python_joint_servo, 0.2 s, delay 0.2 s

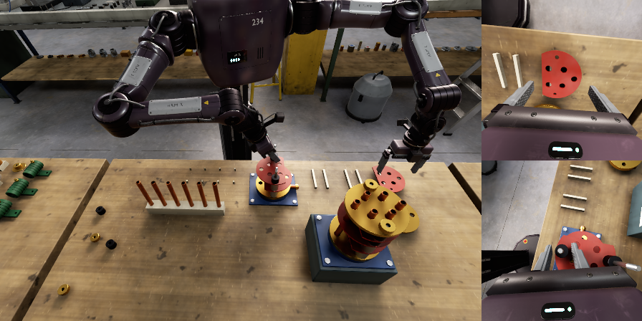R joints 67 39 -85 122 -60 -15 -105, 351 26 141, 3 50 -87, 100 -5 0, 38. L joints 95 62 -123 79 -58 8 88, 503 447 70, 6 -2 -100, 34 94 0, 110. Torso joints 840. Base. Camera 855 -224 736, -65 16 -75, 29 96 -4
right.servo_j([1.174, 0.685, -1.490, 2.122, -1.041, -0.264, -1.833])
right.gripper.move(0.038)
left.servo_j([1.660, 1.084, -2.150, 1.371, -1.014, 0.137, 1.539])
left.gripper.move(0.110)
torso.move(0.840)
base.move(0.000, 0.000, 0.000)

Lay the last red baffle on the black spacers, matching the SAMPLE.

right.servo_j([1.216, 0.825, -1.431, 2.227, -1.088, -0.184, -1.794])
right.gripper.move(0.044)
left.servo_j([1.661, 1.086, -2.150, 1.374, -1.015, 0.135, 1.541])
